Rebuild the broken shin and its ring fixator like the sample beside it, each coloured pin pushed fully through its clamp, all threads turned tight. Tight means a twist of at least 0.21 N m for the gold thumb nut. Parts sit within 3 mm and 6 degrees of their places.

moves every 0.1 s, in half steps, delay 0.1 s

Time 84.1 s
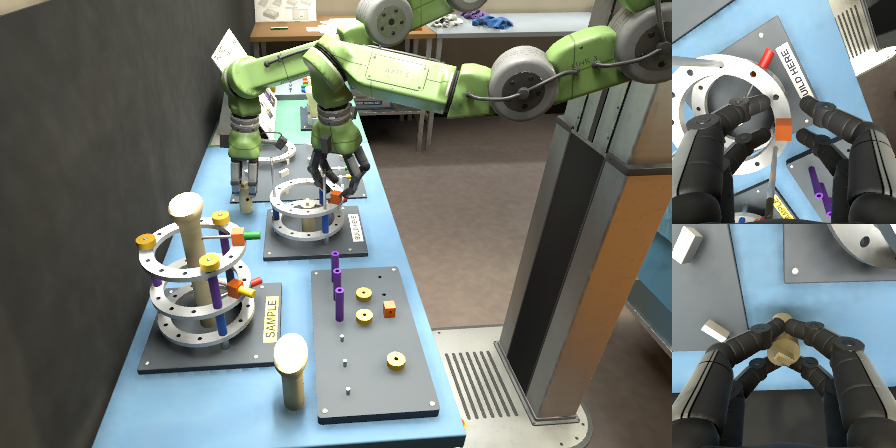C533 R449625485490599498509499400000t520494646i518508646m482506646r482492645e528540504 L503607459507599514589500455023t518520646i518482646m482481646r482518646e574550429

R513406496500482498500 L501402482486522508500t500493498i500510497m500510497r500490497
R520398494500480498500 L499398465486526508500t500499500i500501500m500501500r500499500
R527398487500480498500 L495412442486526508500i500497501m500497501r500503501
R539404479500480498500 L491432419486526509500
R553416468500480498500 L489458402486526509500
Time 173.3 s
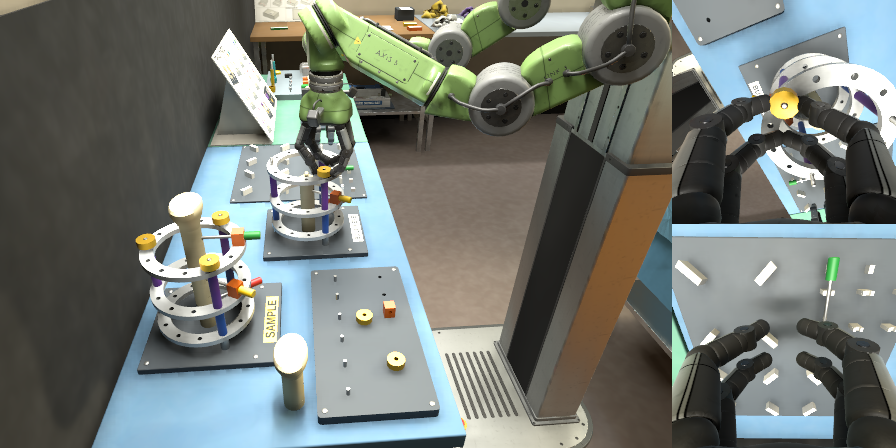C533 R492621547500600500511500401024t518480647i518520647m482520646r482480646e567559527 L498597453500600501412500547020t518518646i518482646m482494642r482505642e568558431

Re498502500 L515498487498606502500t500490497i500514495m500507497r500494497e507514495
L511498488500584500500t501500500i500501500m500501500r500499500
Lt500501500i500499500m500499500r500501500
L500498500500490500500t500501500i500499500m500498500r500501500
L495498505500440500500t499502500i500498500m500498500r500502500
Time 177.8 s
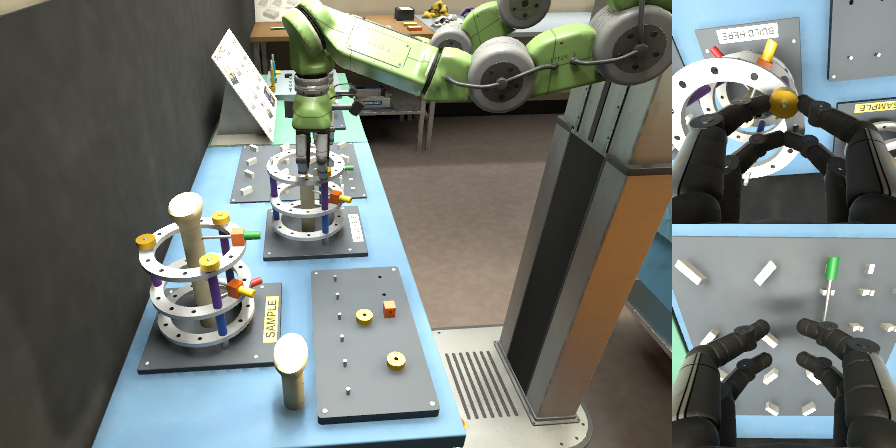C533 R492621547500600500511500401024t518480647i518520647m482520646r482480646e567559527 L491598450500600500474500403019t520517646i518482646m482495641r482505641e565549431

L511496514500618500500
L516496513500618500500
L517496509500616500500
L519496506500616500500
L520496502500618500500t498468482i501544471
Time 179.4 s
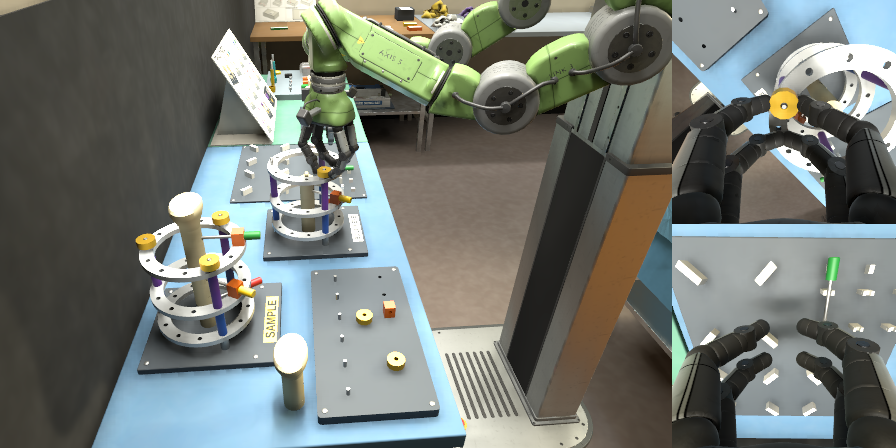C533 R492622547500600500511500401024t518480647i518520647m482520646r482480646e567559527 L498598453500600500415500553020t519517646i518482646m482495641r482505641e569557431

Lt500501500i500499500m500499500r500501500
Lt500502500i500499500
Lt500502499i500500499m500499499r500501499
L502498498t500502499i500499499m500498499r500502499
Lt500505500i500496499m500489502r500511502
L504492499t499504501i500495500m500486504r500514504
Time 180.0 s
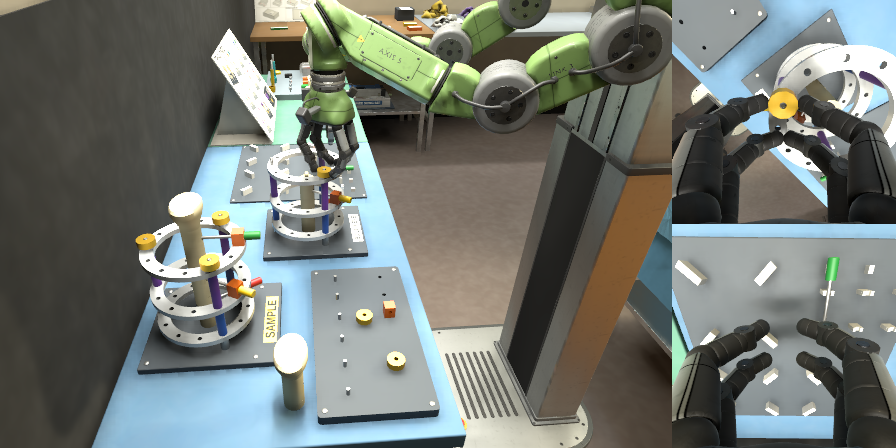C533 R492621547500600500511500401024t518480647i518520647m482520646r482480646e567559527 L498597453499600500416499554027t519521646i518478646m482492641r482508641e569557431

L504478499i500496500m500487504r500513504
L504466491500488500500t499503500i500497500m500489503r500511503
L507460473500460500500t500503500i500499500
L511468453500436500500m500495501r500505501
L514486438500424500500
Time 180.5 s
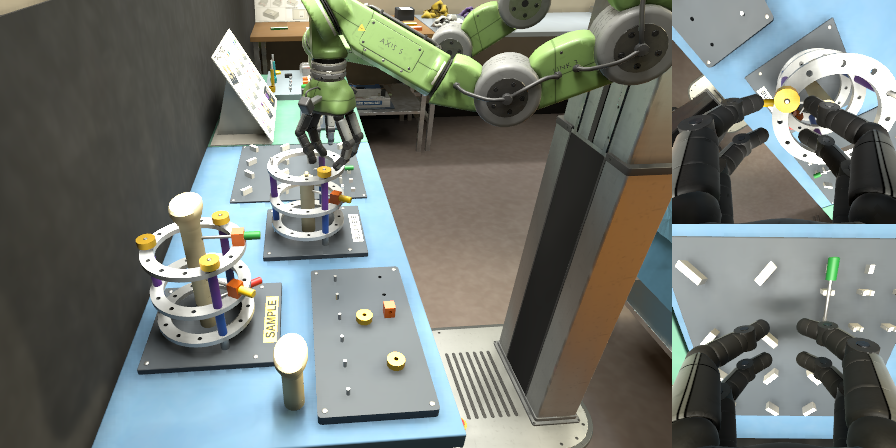C533 R492622547500600500511500401024t518480647i518520647m482520646r482480646e567559527 L498590450499600500408499538037t518526646i518473646m482475646r482525646e570552430

Re498502500 L516504428500418498500e529472475
L516514426500416498500
L514518427500418500500
L516522430500418500500
L516520430500418500500
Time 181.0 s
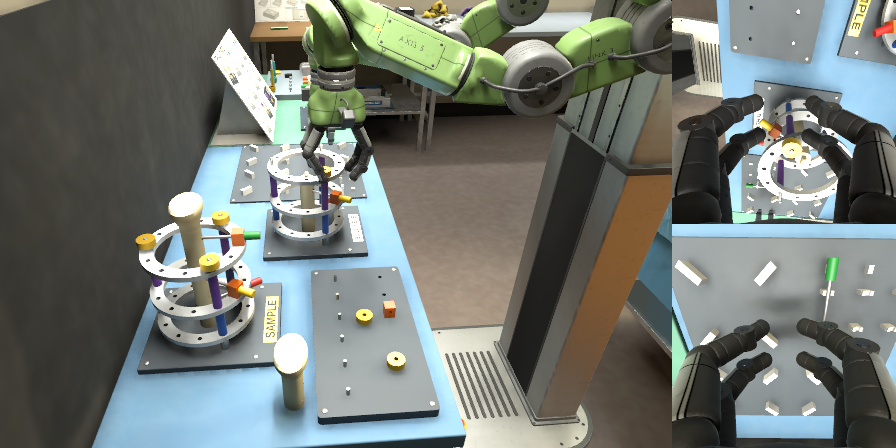C533 R492621547500600500511500401024t518480647i518520647m482520646r482480646e567560527 L502592432500600500406500466038t519527646i518473646m482474646r482527646e577549424

L516520430500418500500
L516524430500418500500
L516524430500416500500
L513526431498416500500
L513528433498418500500
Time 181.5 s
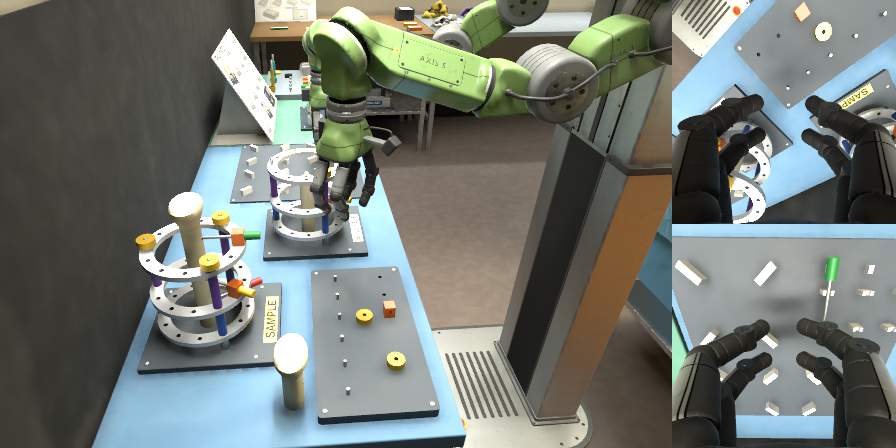C533 R492621547500600500511500401024t518480647i518520647m482520646r482480646e567560527 L506598414500600501454501411038t519527646i518473646m482474646r482527646e582549420

L515532436500418500500
L515536436500418500500
L514540440498418500500
L513546443498418500500
L512550449500416500500
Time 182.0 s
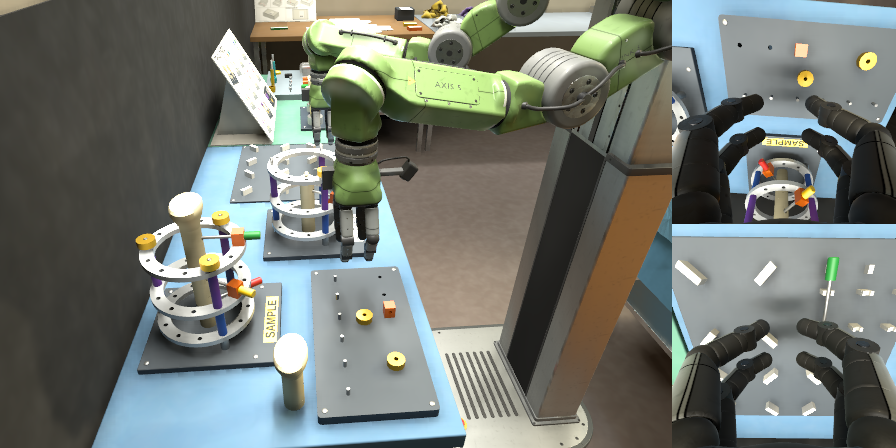C533 R492621547500600500511500401024t518480647i518520647m482520646r482480646e567560527 L509608397500600501527501404038t519527646i518473646m482474646r482527646e583550417

L510558457500416502500
L507560465498418502500
L507566477498422500500
L505560487500436500500
L503546494500460502500
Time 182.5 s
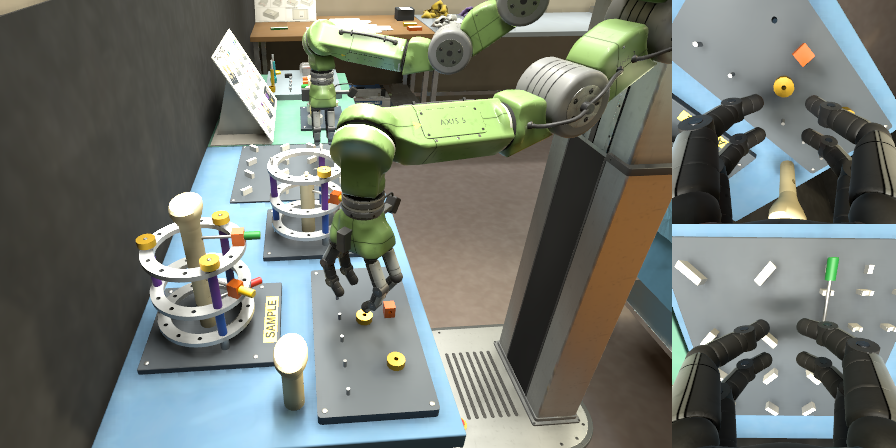C533 R492621547500600500511500401024t518480647i518520647m482520646r482480646e567560527 L511624388500600500584500446038t519527646i518473646m482474646r482527646e582553415

L502528498500482502500
L502512500
hold
hold
hold
L502500500
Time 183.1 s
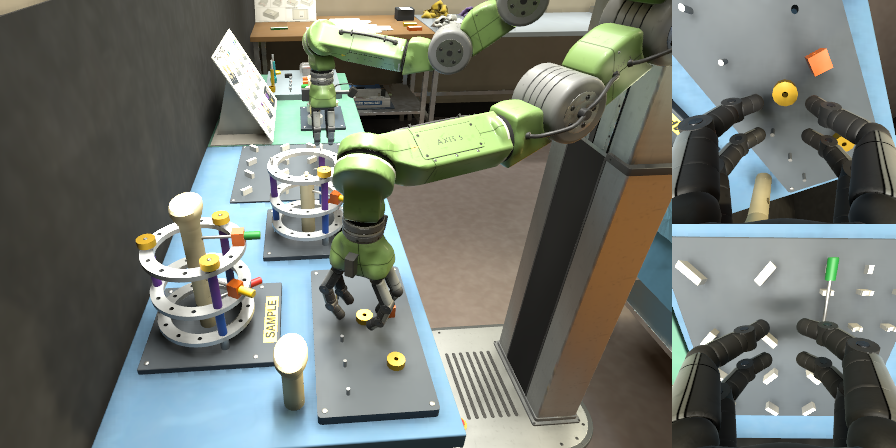C533 R492621547500600500511500401024t518480647i518520647m482520646r482480646e567560527 L511629388500600501590501457038t519527646i518473646m482474646r482527646e582554415

hold
L504510501
L504520503498500500500
L504528503
L500526500t500498500i500502500m500502500r500498500e496516499
